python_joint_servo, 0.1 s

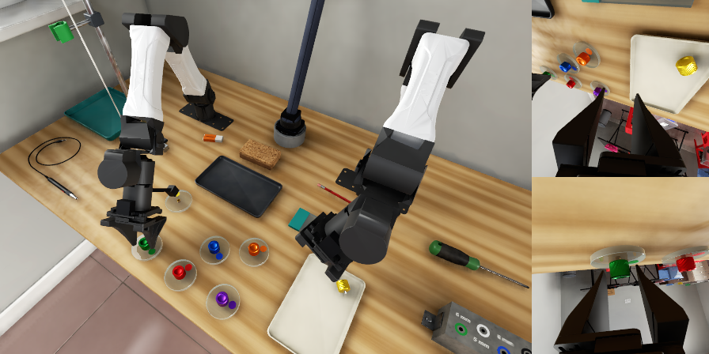R joints 25 25 106 3 92 1, 516 -94 26, 67 27 -69, -38 92 -1, 42. L joints -4 -5 114 50 67 -10, 356 260 109, 35 -37 -86, 24 93 -30, 42. Camera 618 312 634, -53 -35 -77, -54 84 -1
right.servo_j([0.432, 0.436, 1.856, 0.048, 1.602, 0.023])
right.gripper.move(0.042)
left.servo_j([-0.066, -0.083, 1.992, 0.866, 1.172, -0.172])
left.gripper.move(0.042)

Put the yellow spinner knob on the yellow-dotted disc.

right.servo_j([0.431, 0.409, 1.866, 0.069, 1.599, 0.021])
left.servo_j([-0.106, 0.025, 1.897, 0.972, 1.270, 0.006])
